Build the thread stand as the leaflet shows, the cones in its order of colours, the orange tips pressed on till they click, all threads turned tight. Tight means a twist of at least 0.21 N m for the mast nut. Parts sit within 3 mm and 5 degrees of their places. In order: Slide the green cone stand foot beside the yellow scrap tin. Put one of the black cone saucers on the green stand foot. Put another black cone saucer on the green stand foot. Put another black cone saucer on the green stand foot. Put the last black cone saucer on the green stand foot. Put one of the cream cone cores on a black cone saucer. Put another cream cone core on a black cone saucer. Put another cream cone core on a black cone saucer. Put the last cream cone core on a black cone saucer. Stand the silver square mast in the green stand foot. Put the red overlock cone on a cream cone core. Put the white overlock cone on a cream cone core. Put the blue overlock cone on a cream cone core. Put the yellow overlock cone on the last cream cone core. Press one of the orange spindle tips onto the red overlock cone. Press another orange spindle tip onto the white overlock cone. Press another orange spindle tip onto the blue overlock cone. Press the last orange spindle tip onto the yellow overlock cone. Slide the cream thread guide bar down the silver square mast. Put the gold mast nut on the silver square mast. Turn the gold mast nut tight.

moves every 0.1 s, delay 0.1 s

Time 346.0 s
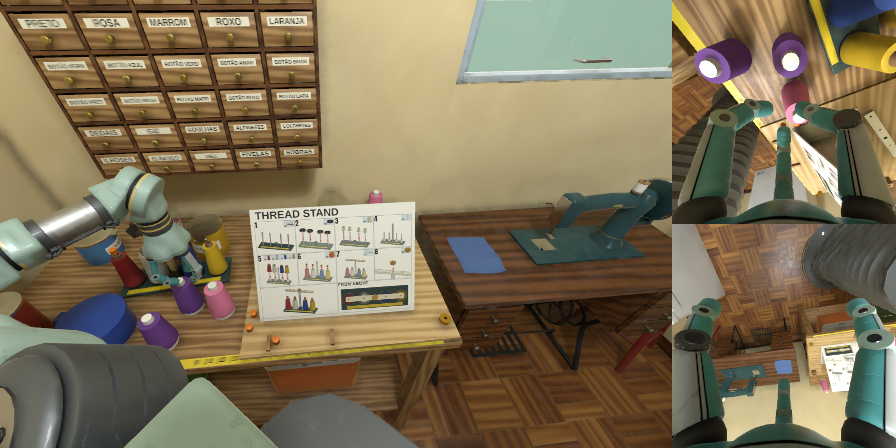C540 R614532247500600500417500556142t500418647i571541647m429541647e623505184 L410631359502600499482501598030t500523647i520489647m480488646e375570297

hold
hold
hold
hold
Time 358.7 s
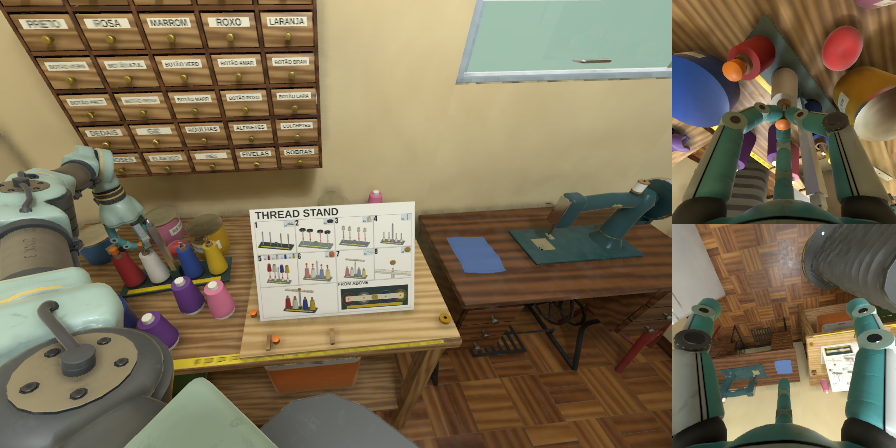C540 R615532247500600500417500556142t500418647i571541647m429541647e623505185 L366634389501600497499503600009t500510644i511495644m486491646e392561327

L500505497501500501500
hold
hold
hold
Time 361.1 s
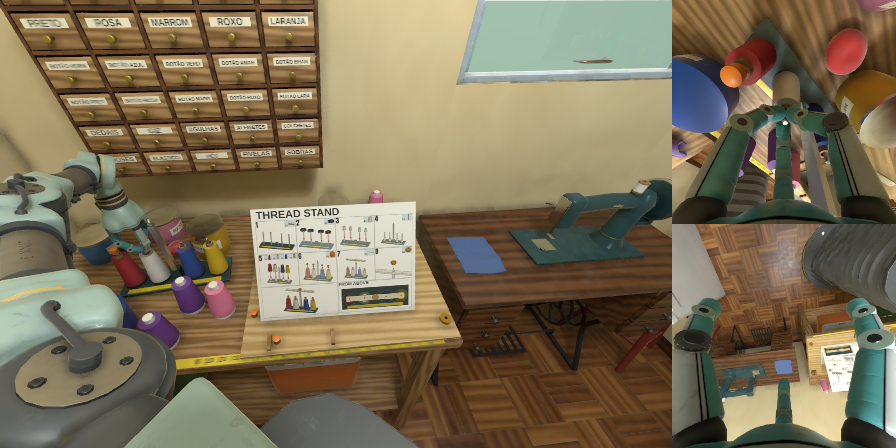C540 R615532247500600500417500556142t500418647i571541647m429541647e623505185 L366637388500600499498501600004t500511645i507498646m490493646e391561325

Lt500477485i470515472m530518474
Lt500492494i486506488m515509489
Lt500507500i506494498m496499498
Lt500512502i512491501m490496501
Lt500514503i514489502m487495502
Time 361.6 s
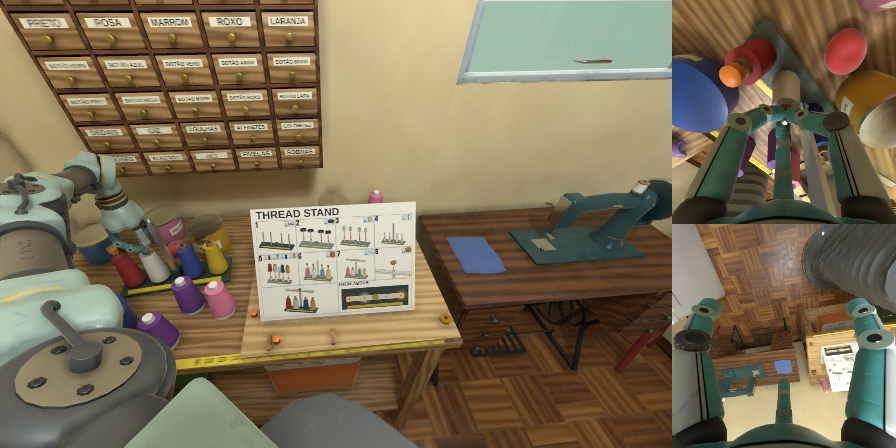C540 R615532247500600500417500556142t500418647i571541647m429541647e623505184 L366637388500600498498502600005t500511644i508497645m491493645e392561325

Lt500509502m490495502
Lt500503501i504497501m496498501
L500498498
Lt500499500i499501500m501500500
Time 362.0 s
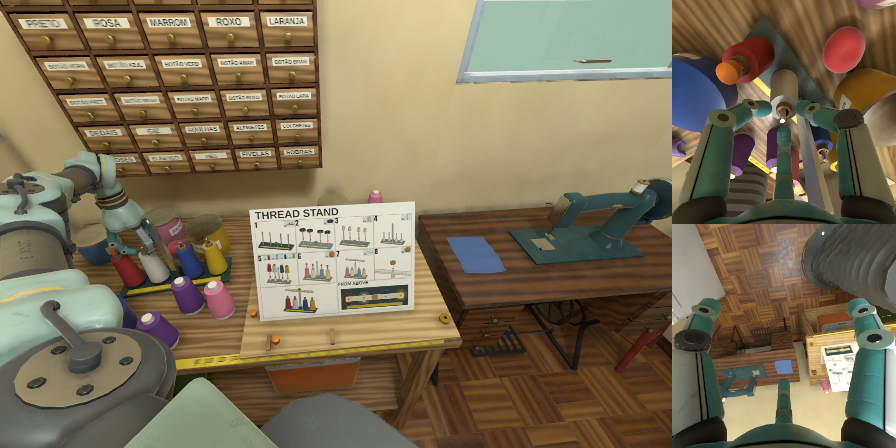C540 R615532247500600500417500556142t500418647i571541647m429541647e623505184 L366637388500600499498501600032t500524647i521487647m479488647e391561325

hold
L500489498
L500476498
L500459498
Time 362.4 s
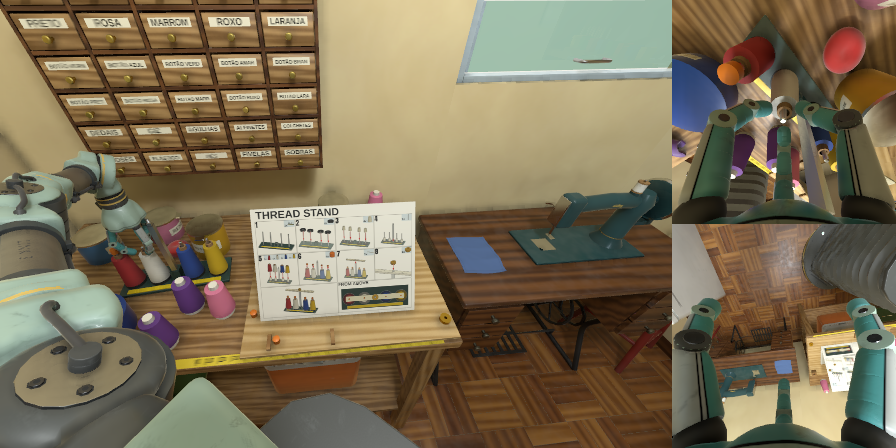C540 R615532247500600500417500556142t500418647i571541647m429541647e623505184 L366637388500600499498501600031t500523647i520488647m480488647e391561325

L500445498
L502435497
L505430495
L516436490501501499500
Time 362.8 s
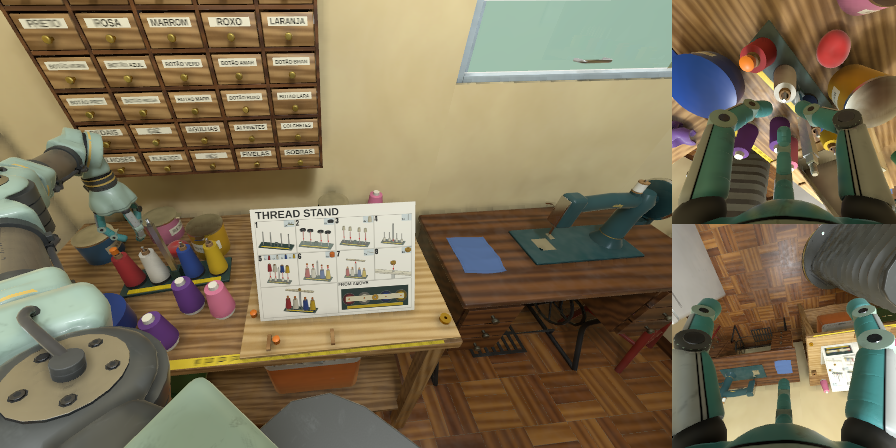C540 R615532247500600500417500556142t500418647i571541647m429541647e623505184 L366619388500600499499501600031t500523647i520488647m480488647e387555321

L531448483502503499500
L544470477503506498500
L554493472503508498500
L559514469503509497500e480500467
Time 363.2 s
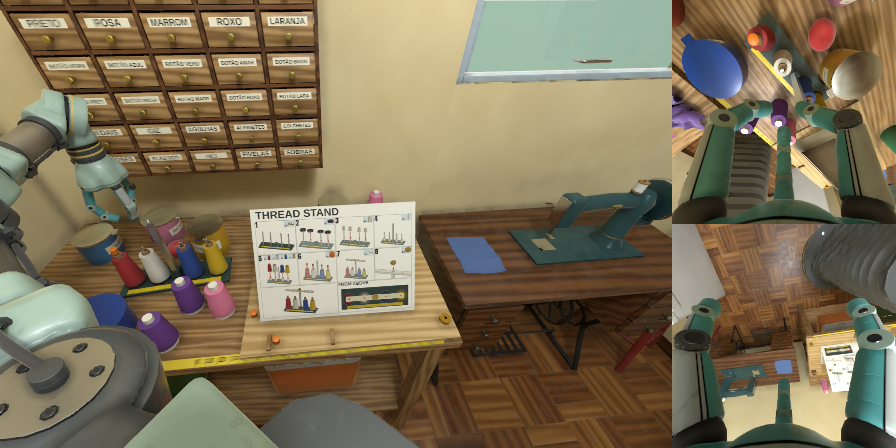C540 R615532247500600500417500556142t500418647i571541647m429541647e623505184 L374604385501600501501499600031t500523647i520488647m480488647e382552314

L562527468503509496500e483506471
L562533468503509495500
L562534469503509495500
L561534469503508496500
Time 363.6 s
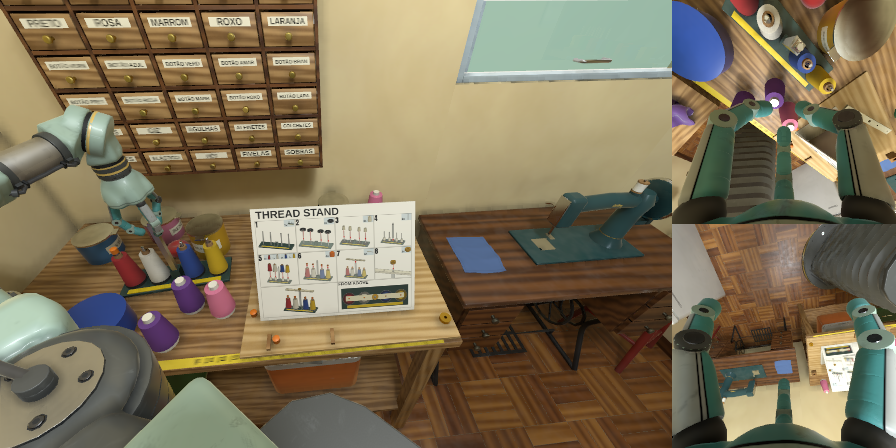C540 R615532247500600500417500556142t500418647i571541647m429541647e623505185 L393610376503600505511495599031t500523647i520488647m480488647e376552304

L561534469503508496500
L560533469503508496500
L560533470503508496500
Re500500500 L559534471503509496500e503508508
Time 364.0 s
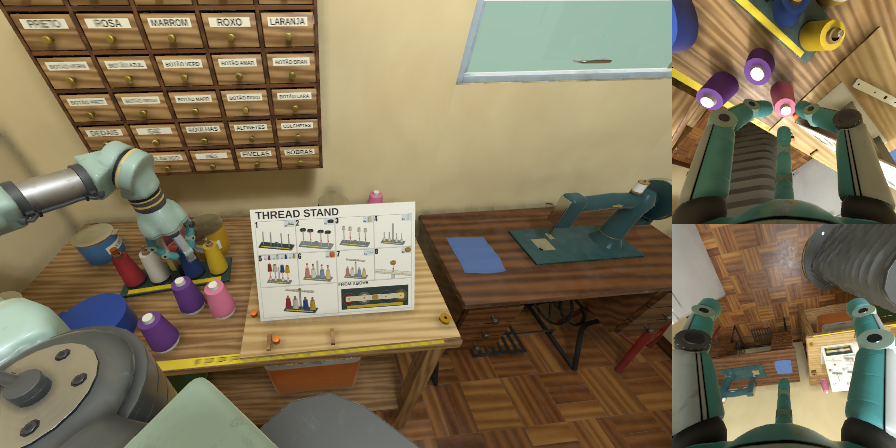C540 R615532247500600500417500556142t500418647i571541647m429541647e623505185 L412622367507599508520491597031t500523647i520488647m480488647e375554300

L557537472504511495500
L553542476504510496500
L548549480
L539553486
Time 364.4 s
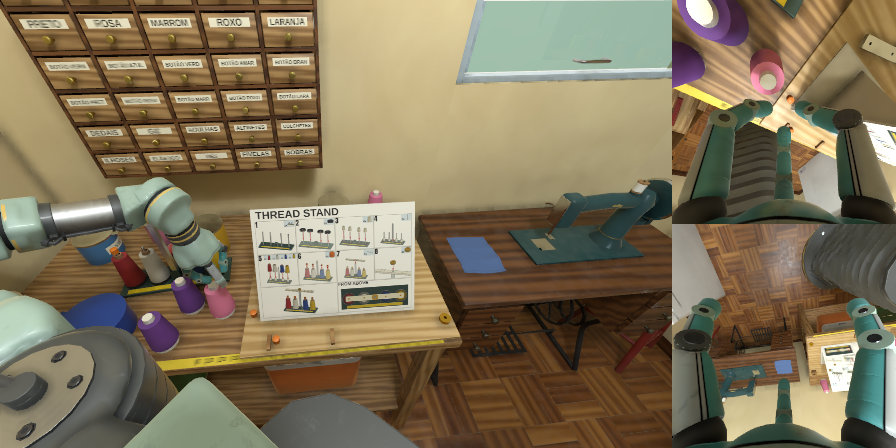C540 R615532247500600500417500556142t500418647i571541647m429541647e623505185 L431634359512599511530486594031t500523647i520488647m480488647e376556304

L529554492
L520548496
L512539499
L506526500
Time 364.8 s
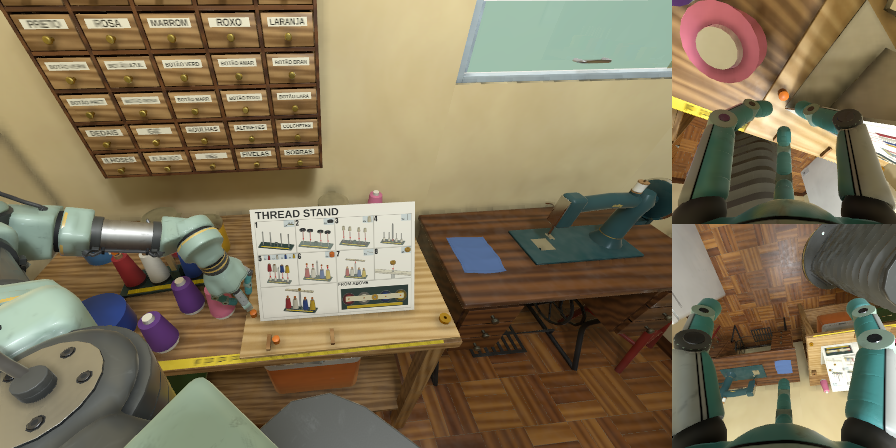C540 R615532247500600500417500556142t500418647i571541647m429541647e623505185 L442652355513598512533485593031t500523647i520488647m480488647e383558316

hold
hold
hold
hold
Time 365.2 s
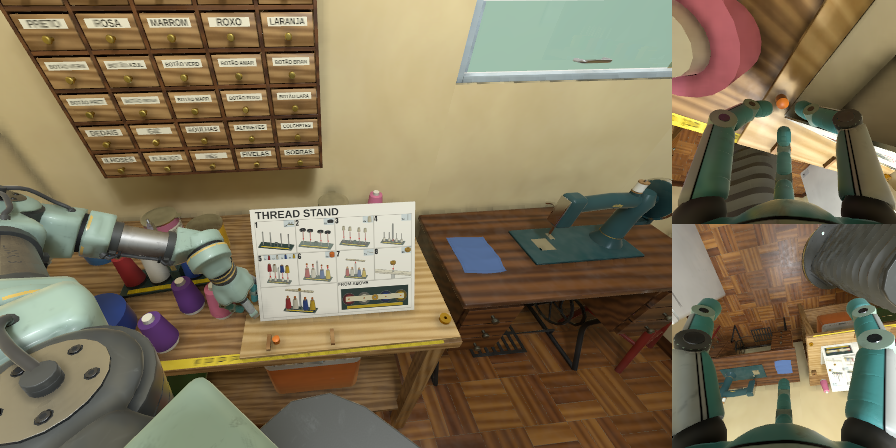C540 R614532247500600500417500556142t500418647i571541647m429541647e623505185 L444659356514598512532484593031t500523647i520488647m480488647e386559320

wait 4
L499499499t500500499
hold
hold
hold
Lt500501501i499501500m501501500
Lt500499500i496503499m504502499
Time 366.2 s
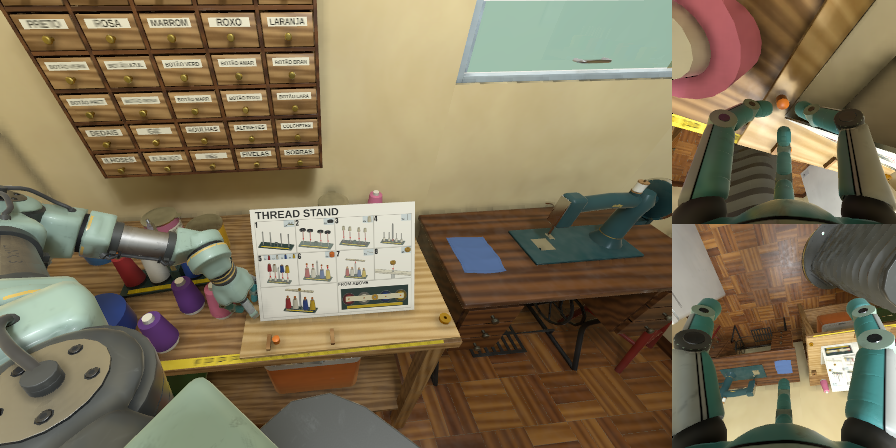C540 R615532247500600500417500556142t500418647i571541647m429541647e623505185 L443659356514598512533484593031t500523646i520488647m480488647e386559320

Lt500490496i486509493m514508493
Lt500496499i495503498m505503498
Lt500490496i487507494m512507494
Lt500505502i505496503m494497503
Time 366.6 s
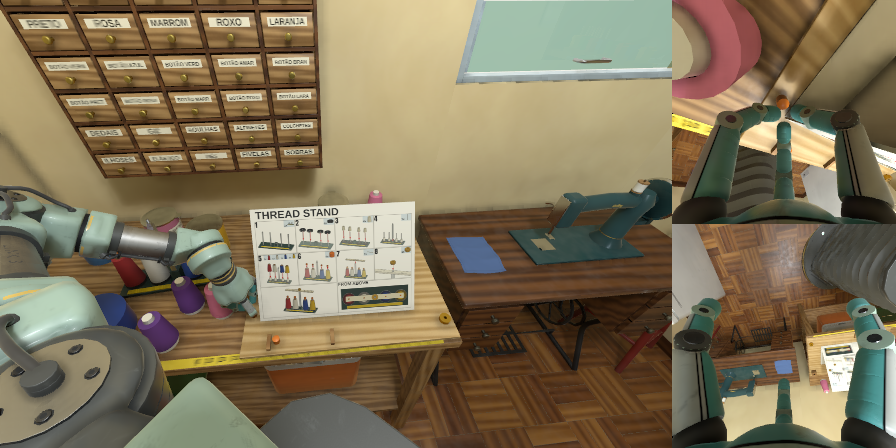C540 R615532247500600500417500556142t500418647i571541647m429541647e623505185 L443659356514598512533484593013t500517644i512494643m489493643e386559320

Lt500503502i507496503
Li509495504m491495504
hold
hold
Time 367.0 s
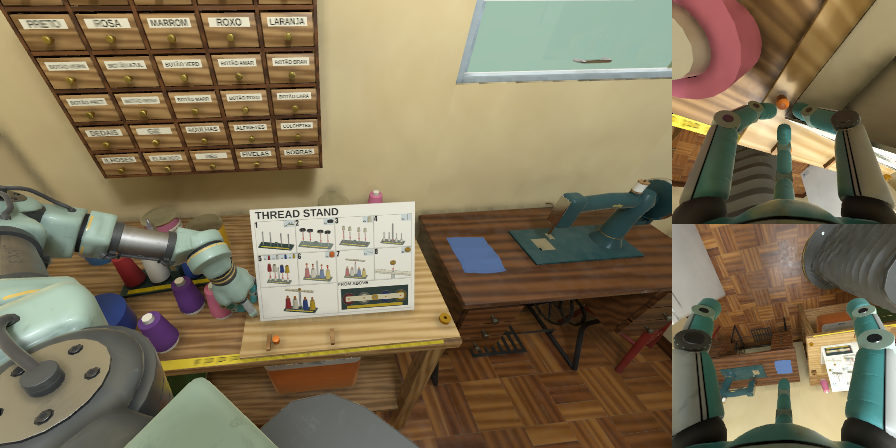C540 R615532247500600500417500556142t500418647i571541647m429541647e623505185 L443659356514598512533484593023t500520646i517490646m483491646e386559320

L500504500
L500509501
L500515501
L501516501
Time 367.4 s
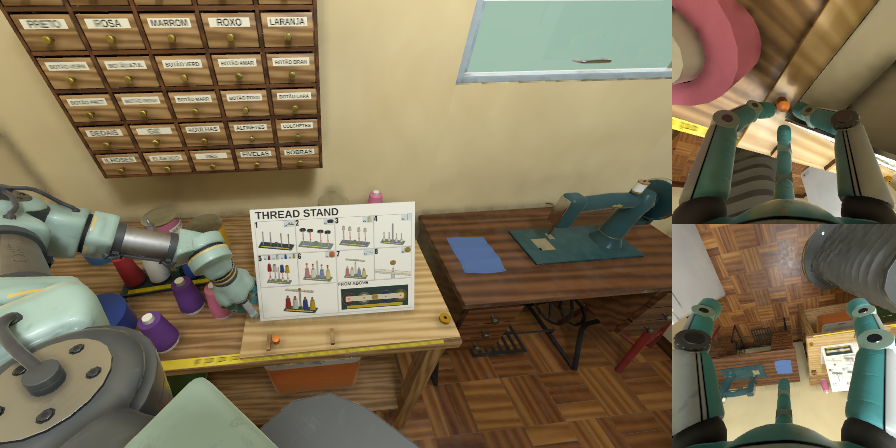C540 R615532247500600500417500556142t500418647i571541647m429541647e623505185 L443661356514598512533484593024t500520646i517490646m482490646e387560321

L501515501
L501512500
L501507500
hold
